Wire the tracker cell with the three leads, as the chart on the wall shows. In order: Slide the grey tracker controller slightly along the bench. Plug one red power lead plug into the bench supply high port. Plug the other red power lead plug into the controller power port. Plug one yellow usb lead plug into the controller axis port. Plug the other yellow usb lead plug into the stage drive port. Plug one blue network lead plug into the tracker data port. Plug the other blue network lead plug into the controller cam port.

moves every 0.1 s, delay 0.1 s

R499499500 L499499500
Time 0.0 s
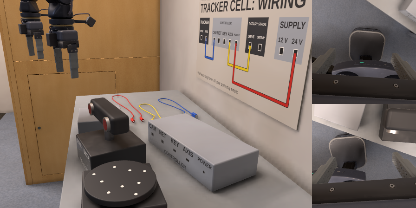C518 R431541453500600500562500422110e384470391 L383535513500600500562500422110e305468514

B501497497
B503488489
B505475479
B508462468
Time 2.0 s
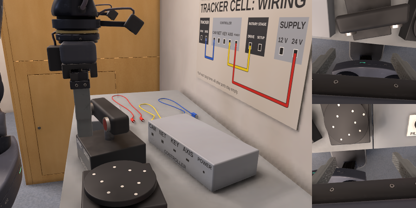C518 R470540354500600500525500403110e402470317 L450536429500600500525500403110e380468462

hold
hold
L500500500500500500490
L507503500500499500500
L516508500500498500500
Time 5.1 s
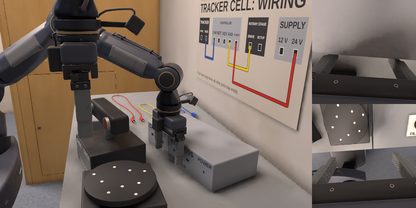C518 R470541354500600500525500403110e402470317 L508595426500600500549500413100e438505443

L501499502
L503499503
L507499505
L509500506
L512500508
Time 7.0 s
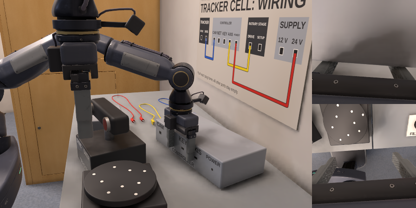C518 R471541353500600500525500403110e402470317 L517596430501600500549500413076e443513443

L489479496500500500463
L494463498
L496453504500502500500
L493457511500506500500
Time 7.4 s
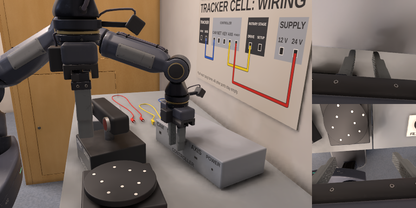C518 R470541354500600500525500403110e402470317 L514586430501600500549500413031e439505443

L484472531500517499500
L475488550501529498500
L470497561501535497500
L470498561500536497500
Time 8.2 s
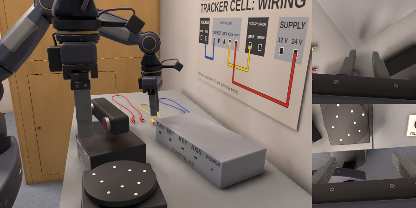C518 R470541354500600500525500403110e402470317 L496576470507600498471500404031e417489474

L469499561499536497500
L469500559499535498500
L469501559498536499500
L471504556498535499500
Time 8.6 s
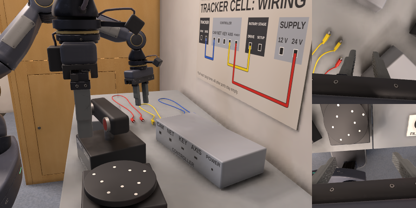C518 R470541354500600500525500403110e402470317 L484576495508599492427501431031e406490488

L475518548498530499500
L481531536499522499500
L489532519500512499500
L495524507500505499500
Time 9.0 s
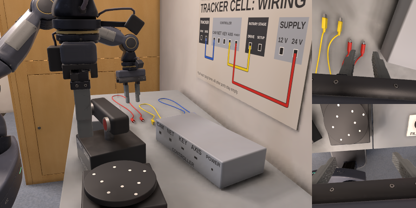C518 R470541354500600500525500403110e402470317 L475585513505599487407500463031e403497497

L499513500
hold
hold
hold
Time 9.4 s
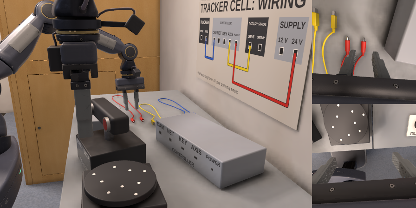C518 R470541354500600500525500403110e402470317 L474590514506599487406501465031e404498498

hold
hold
L500499499
hold
hold
L499499499
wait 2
L499503499
L500509499500499501500
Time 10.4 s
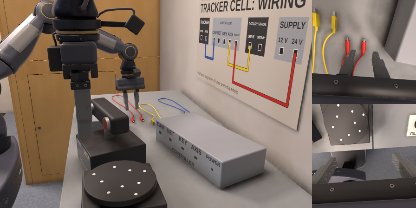C518 R470541354500600500525500403110e402470317 L475590514506599487406501465031e404499498

L500517498
L501521498
L499521499
L499517500
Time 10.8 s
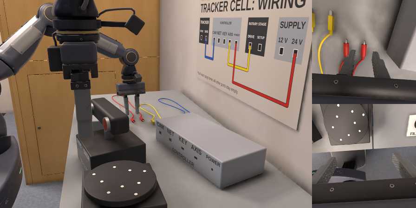C518 R470541354500600500525500403110e402470317 L475597513505599487407500464031e407502499

L499513499
L499508499
hold
hold
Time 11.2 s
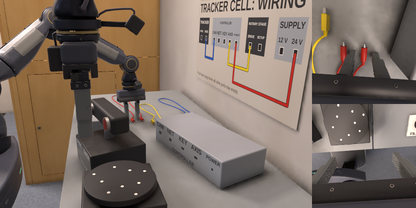C518 R470541354500600500525500403110e402470317 L475602513505599487407500464031e408504500

L500499499
hold
L500499499500500500468
hold
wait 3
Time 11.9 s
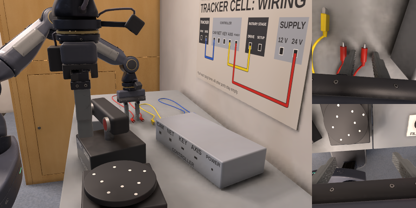C518 R470541354500600500525500403110e402470317 L475602513505599487407500464026e408504500

hold
hold
hold
hold
L499493500
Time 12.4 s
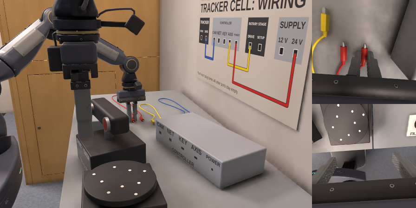C518 R470541354500600500525500403110e402470317 L475602513505599487407500464011e408504500

L498484499501499500500
L497467497500498500500
L493453494500495501500
L482446485499487502500
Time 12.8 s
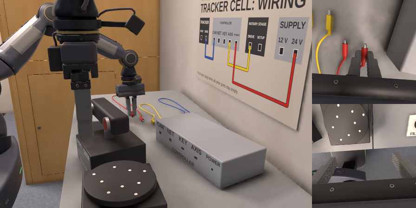C518 R470541354500600500525500403110e402470317 L474590512505599487408500461011e404498497

L469452475497479504500
L456467464496470506500
L447485456494463507500
L444497453493460506500
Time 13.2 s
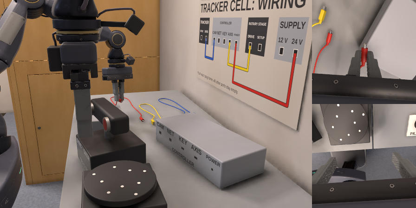C518 R470541354500600500525500403110e402470317 L458577499504599484430492429011e389482488

L443500452492458505500
L443500451491458504500
L444500452490459503500
L446502454490460502500
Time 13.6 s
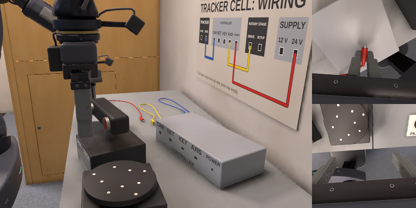C518 R470541354500600500525500403110e402470317 L435577480510597477482479404011e369472476

L450508457491462501500
L464528469493473500500
L481544484496486500500
L492541494498494500500
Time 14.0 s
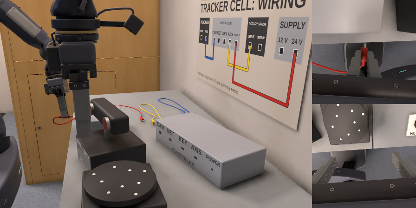C518 R470540353500600500525500403110e402470317 L420587467520594473520469407011e361470471

L497524499
L498510499
hold
hold
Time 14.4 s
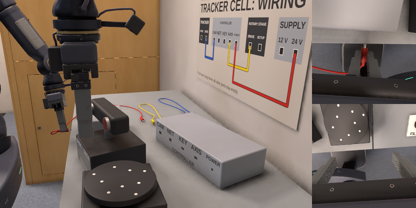C518 R470541354500600500525500403110e402470317 L419594467520594473522469407011e366472475

hold
L500499501
L502499502
L504499504500500501500
L507498505
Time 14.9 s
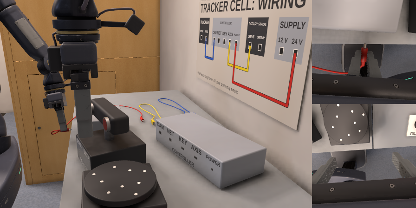C518 R470541354500600500525500403110e402470317 L420593467520594473522469407011e367472476

L510498504
L512499503
L512499503
L510499503
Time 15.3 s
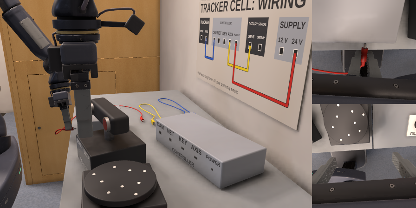C518 R470541354500600500525500403110e402470317 L424593469519594473522469407011e370473477

L509499502
L509499502
L509499502
L509499502
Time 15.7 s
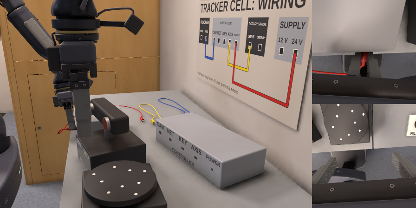C518 R470540354500600500525500403110e402470317 L426593469518595473523469408011e372473478

L509499502
hold
hold
L503499501
L501499501
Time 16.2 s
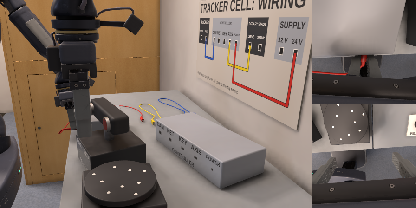C518 R470540354500600500525500403110e402470317 L427593470518595473523469408011e372474479

L499499500
L498499500
hold
L498499499
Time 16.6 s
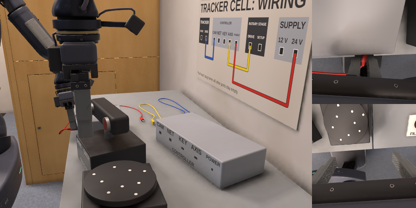C518 R470541354500600500525500403110e402470317 L427593470519594473522469407011e372473478

hold
hold
L498499500500500500516
hold
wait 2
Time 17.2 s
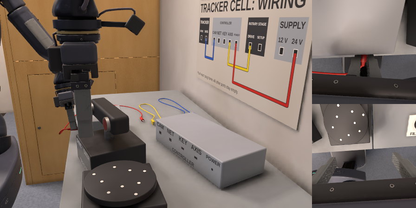C518 R470541354500600500525500403110e402470317 L427593470520594474522469407018e371473478

L498499500
hold
L499496500
L498490501
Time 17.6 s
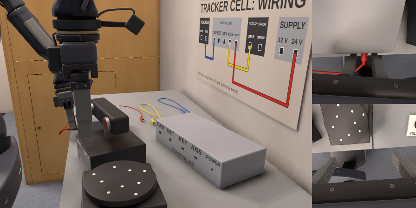C518 R470541354500600500525500403110e402470317 L427593470520594474522469407027e371473478

L497480502
L496470504
L499463508500503500500
L506462514502508500500
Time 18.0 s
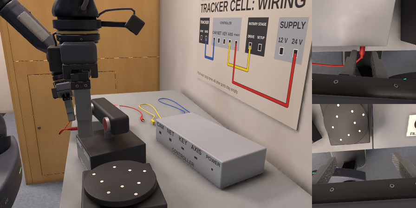C518 R470541354500600500525500403110e402470317 L426581472519594474521470407027e362470471

L520471523504518499500
L538486533506529498500
L550499540507536496500
L554504542507538495500e550521536
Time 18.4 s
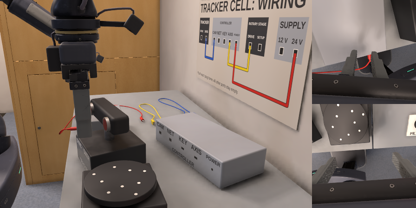C518 R470541354500600500525500403110e402470317 L440574484513596475486477404027e371473477

L554503542507539493500
L554503542506539492500
L553505540505538491500
L555510540504539491500
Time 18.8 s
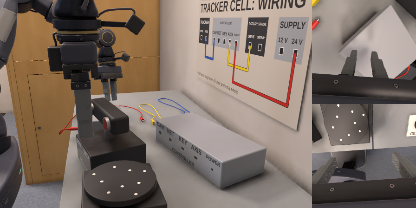C518 R470540354500600500525500403110e402470317 L462576501509597476435488425027e391485491

L551518537503536491500
L545527533502532492500
L534529526501525493500
L523524517501517495500
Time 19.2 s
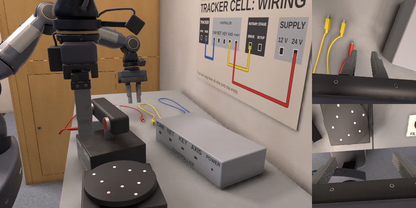C518 R470541354500600500525500403110e402470317 L481585515508596474407497462027e408504500

L512514509501509497500
L505506503500504498500
L501501500500501499500
hold
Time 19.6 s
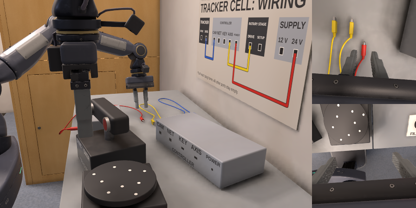C518 R470540354500600500525500403110e402470317 L485589517508596474404500471027e411510502

hold
L499503499500499500505
L499509499
L499517499500499500500
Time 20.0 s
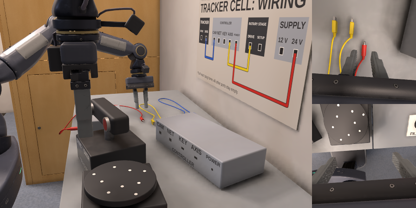C518 R470541354500600500525500403110e402470317 L485591517508596474405500470032e411510502

L499521500
L499521500500499500500
L499518500
L499513499
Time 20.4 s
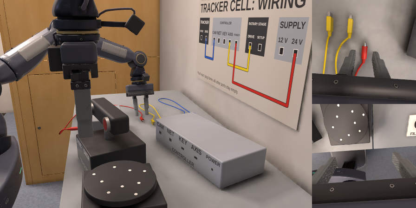C518 R470541354500600500525500403110e402470317 L485599517509596474405500469032e413514503

L499509499
hold
hold
hold
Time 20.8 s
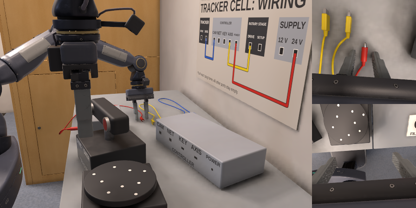C518 R470541354500600500525500403110e402470317 L485602517509596474405500469032e413515504

L500499499501500500468
hold
hold
hold
hold
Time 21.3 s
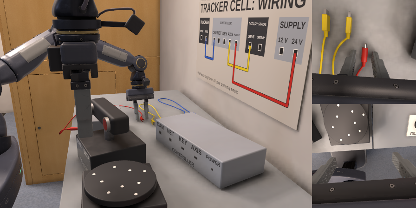C518 R470541354500600500525500403110e402470317 L485602517509596475405500469015e413515503

L499499500
L499498500
L499492500
L497484499
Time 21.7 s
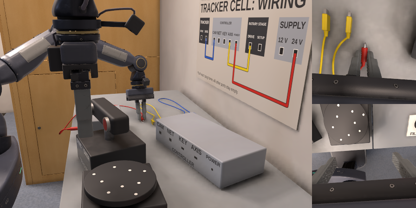C518 R470541354500600500525500403110e402470317 L485602517508596475405500469011e413514503

L490470495499497500500
L481459489499493501500
L468453483499488502500
L457452477499485503500
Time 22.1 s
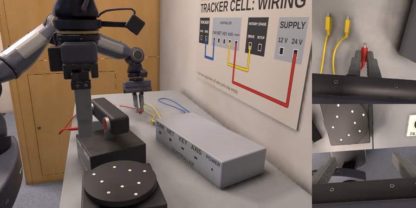C518 R470540354500600500525500403110e402470317 L480589515510596475407500462011e404501500

L450454473498482503500
L450458469497482503500
L449461464497481503500
L450466461497482503500
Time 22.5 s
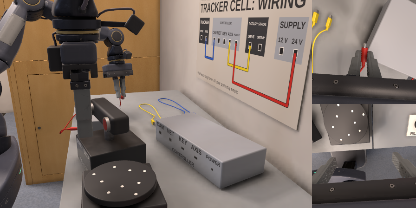C518 R470540354500600500525500403110e402470317 L460571504513596475420496440011e383481489

L449470456497482503500
L450473453497482503500
L454475450496480503500
L464476448496478503500
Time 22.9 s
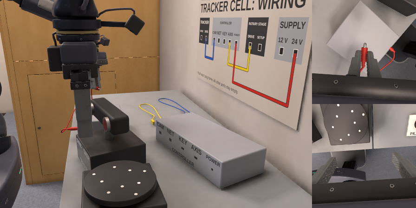C518 R470541354500600500525500403110e402470317 L440559486516596476439491422011e361470471

L493478449495473503500
L527482457494471502500
L554489471494474502500
L567495483495478501500
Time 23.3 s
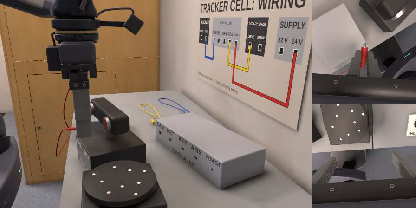C518 R470540354500600500525500403110e402470317 L441551467522595477473484405011e358470469

L572499488496481500500
L571501488497482499500
L571503482497482499500
L567505475497482499500
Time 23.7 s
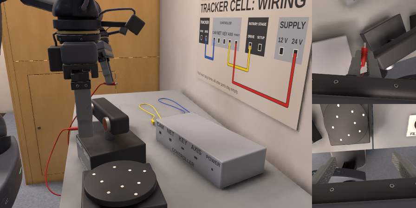C518 R470541354500600500525500403110e402470317 L470551461526594479500478402011e382476480

L562509465497483498500
L557512458497485498500
L551516451498486498500
L547518447498487498500
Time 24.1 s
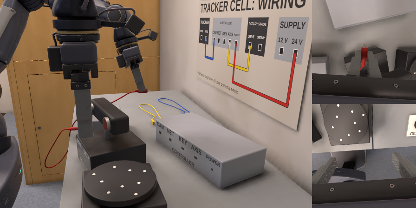C518 R470541354500600500525500403110e402470317 L495555446531593481522474406011e405482475

L543518446498488498500e547518469
L541520445498489499500e547521464
L538523446498490498500e543522460
L536528445499490498500e540525456
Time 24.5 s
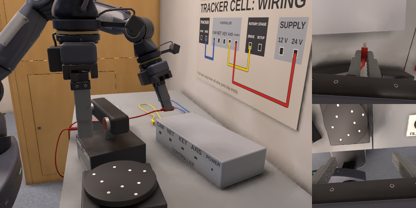C518 R470541354500600500525500403110e402470317 L512563424535592484537471412011e424490460

L529536449499492498500
L522545451499495499500
L514550457
L509548465
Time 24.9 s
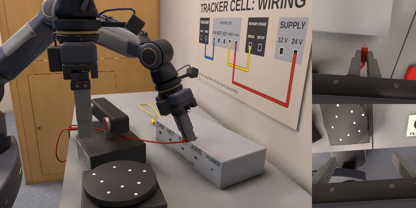C518 R470541354500600500525500403110e402470317 L523579403537592487545470416011e437502443

L504536480
L500522492500500499500
L499509499
hold
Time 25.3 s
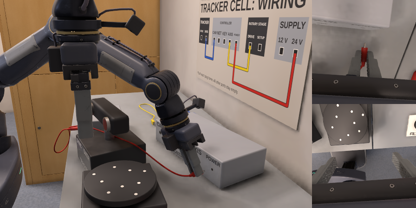C518 R470541354500600500525500403110e402470317 L525593395538592487545469416011e440508438

hold
hold
hold
hold
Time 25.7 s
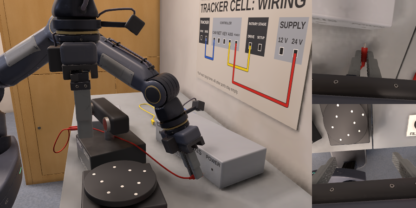C518 R470541353500600500525500403110e402470317 L525593395538592487545469416011e440508438

L498500501
hold
hold
L499499501
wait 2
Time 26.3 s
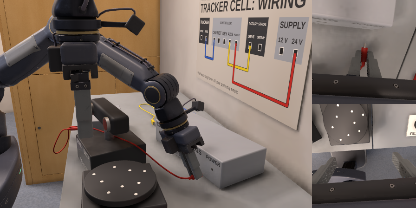C518 R470541354500600500525500403110e402470317 L525593395538592487545469416011e440508438

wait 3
L500498502
L501498503
L503498506
L505498508499499500500
L509498509
